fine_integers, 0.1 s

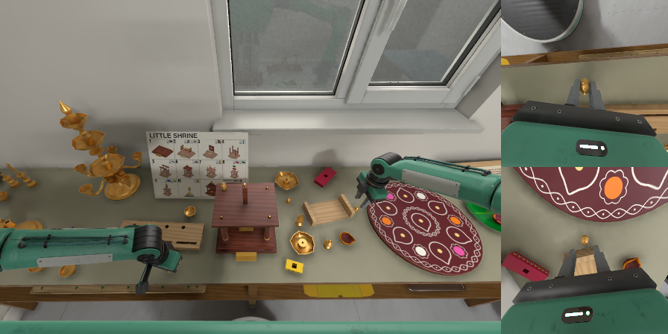R 596 -441 75, 0 1 -100, -99 -13 0, 34. L 355 269 35, 0 0 -100, 24 97 0, 18. Base. Head 0 47. Camera 135 -1 769, 68 0 -73, 0 -100 0
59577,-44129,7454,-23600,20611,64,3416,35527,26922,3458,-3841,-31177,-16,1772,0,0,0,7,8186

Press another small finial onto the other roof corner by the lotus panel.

59568,-44154,7248,-23590,20625,61,3417,35523,26932,3458,-3841,-31186,-5,36,4,9,0,-10,8186
